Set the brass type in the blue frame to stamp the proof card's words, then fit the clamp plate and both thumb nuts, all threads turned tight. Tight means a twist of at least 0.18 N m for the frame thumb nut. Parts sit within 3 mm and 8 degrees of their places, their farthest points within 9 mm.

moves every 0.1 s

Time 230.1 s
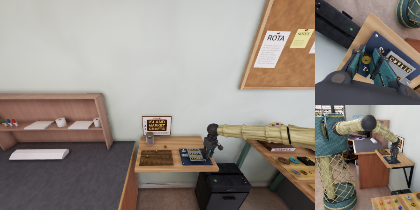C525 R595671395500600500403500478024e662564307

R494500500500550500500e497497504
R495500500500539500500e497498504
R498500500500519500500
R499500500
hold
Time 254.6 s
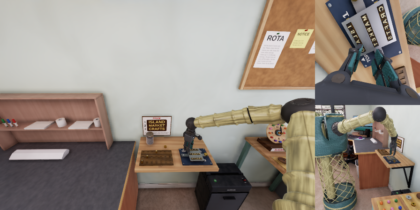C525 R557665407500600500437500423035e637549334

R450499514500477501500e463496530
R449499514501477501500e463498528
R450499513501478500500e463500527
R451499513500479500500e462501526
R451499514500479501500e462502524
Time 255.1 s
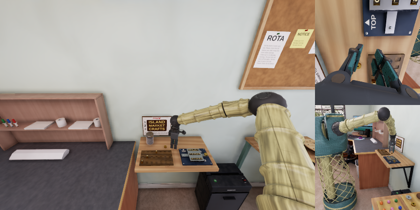C525 R530665414500600499474500403035e616548350

R452500514501480501500e463503521
R458502514501483501500e466506519
R467504514500487500500e471508516
R481506514500492500500
R492507511501495501500
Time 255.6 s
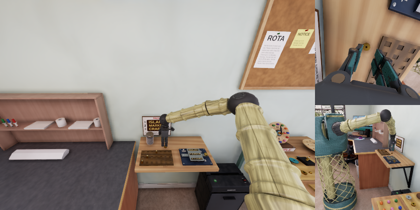C525 R513668422500600499499499400035e599551360

R499504506
hold
hold
hold
R500505500
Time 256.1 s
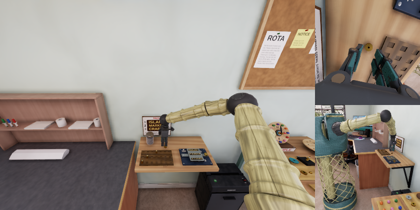C525 R513668423499600500500500400035e598552361

R500510500
R500515500
R500516500
R500514500
R499509500
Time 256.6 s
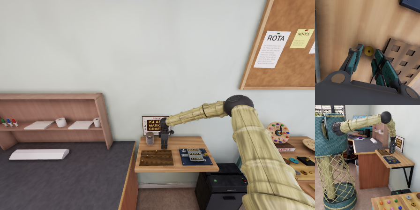C525 R513676423499600500500500400035e596555362

R499504499
hold
hold
hold
R500500500500500499465
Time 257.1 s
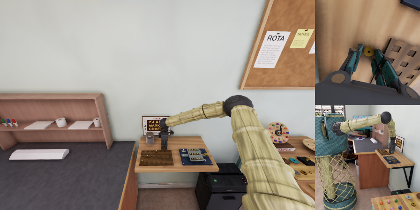C525 R513677423500600500500500400035e596556363

Re501502500
hold
hold
hold
hold
R499492500
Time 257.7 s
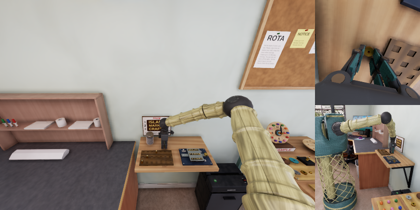C525 R513677423500600500500500400024e596556363

R500483499500498500500
R503475495500487500500
R509472490499475500500e521492489
R519478483499466500500e532497485
R527490477499459501500e537499482
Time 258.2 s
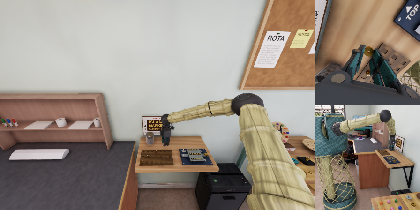C525 R518665419500600500533500406024e605552358

R530497475500457501500e538503481
R530499476500456500500e537507481
R530500476499456499500e534507481
R531500477499456500500e534506479
R532499477499456500500e536507476
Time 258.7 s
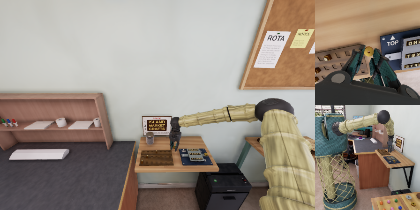C525 R534665406500600500592500461024e625554346

R533499477499457500500e535508475
R531501479500462500500e532508475
R527501481500469500500e528509477
R519503486499481499500
R511505491499492499500
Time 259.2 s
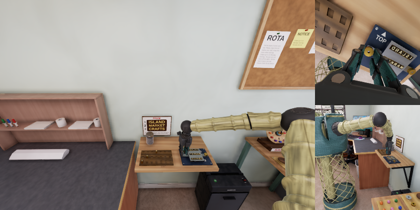C525 R549665395500600500597500522024e641559334

R504504497
hold
R500499499500500500500
hold
R499500500
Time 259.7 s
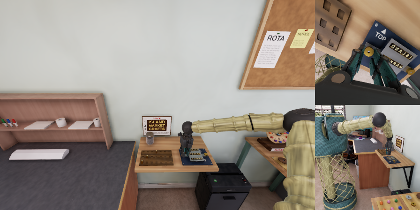C525 R551666394500600500597500524024e642559333

R499503500
R499505500
R499505500
R499505500
R500504500
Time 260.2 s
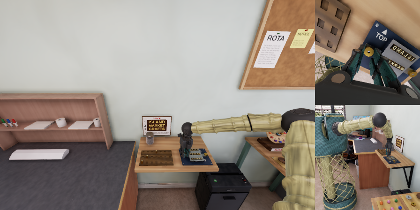C525 R551669395500600500597500524024e641560334

R500503499
R500504499
R499504499
R499502500500500500500
hold
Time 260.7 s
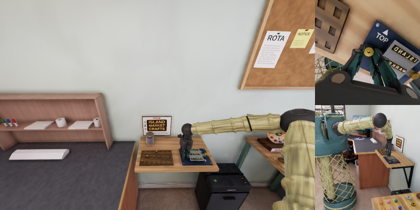C525 R551671394500600500597500524024e641560334

hold
R499501500500505500500
R498501500500512500500
R497501500500528500500e498501502
R495501500500543500500
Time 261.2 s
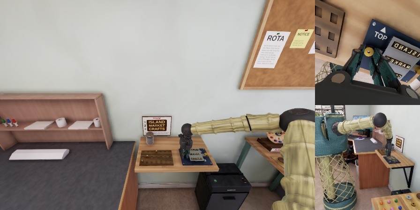C525 R550671395500600500600500503024e640560335

R495501501500550500500e495499504
R495501502500551499500e496500504
R495501503500551499500e496499504
R495501504500551499500e494496505
R496501504500551499500e492496506
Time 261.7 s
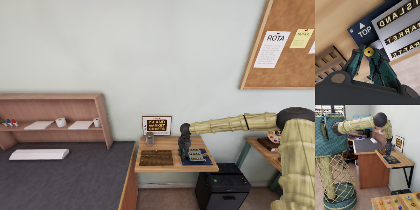C525 R547671396499600500561501421024e638559337

R497501505500552499500e493496505
R498501505500551499500e495497504
R499501505500552499500e495497504
R500501505500552499500e495498504
R501501505499553499500e496497503
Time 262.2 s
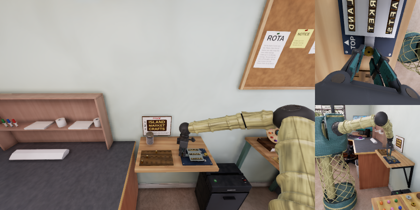C525 R547671398500600501469501405024e636558338

R502501505500553500500e496496502
R503501504500553500500e499497500
R504501503500553500500e499498500
R504501502500553500500e500497499
R504501501500553499500e501498499
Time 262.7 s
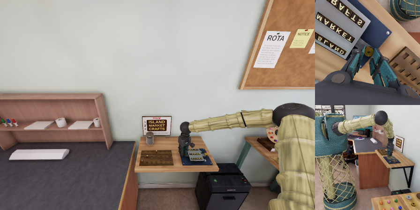C525 R549671401500600500403500475024e635555338

R504501501500550500500e502499498
R502501500500531500500e501500499
hold
R499501500500502500500
hold
